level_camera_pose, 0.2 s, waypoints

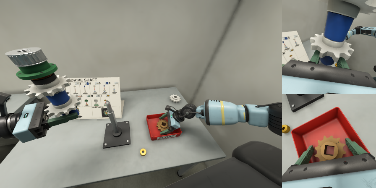R 140 568 350, -60 80 8, 11 -1 99, 104. L -240 261 217, 85 16 51, 51 0 -86, 44. Base. Head -17 40. Camera 1334, 0 64 77, 100 0 0
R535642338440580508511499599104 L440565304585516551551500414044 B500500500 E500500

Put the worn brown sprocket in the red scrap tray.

R535642338441580508511499599110 L440565304585516551551500414034
